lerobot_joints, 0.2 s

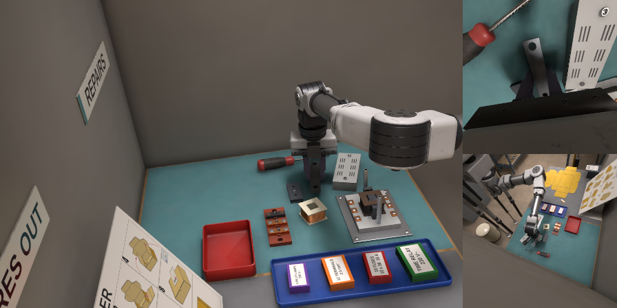R joints -23 101 100 106 -98 -77 -162, 664 -242 24, 0 0 -100, -98 17 0, 26. Torso joints 624. Base. Camera 846 821 785, 2 -85 -53, -99 6 -13
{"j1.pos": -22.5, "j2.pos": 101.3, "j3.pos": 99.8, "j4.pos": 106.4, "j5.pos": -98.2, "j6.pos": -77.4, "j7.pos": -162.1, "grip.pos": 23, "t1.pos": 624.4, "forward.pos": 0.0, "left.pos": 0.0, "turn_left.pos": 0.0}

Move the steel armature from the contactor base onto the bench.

{"j1.pos": -22.4, "j2.pos": 101.0, "j3.pos": 100.0, "j4.pos": 106.4, "j5.pos": -97.9, "j6.pos": -77.2, "j7.pos": -162.2, "grip.pos": 18, "t1.pos": 624.5, "forward.pos": -0.1, "left.pos": 0.0, "turn_left.pos": 0.0}
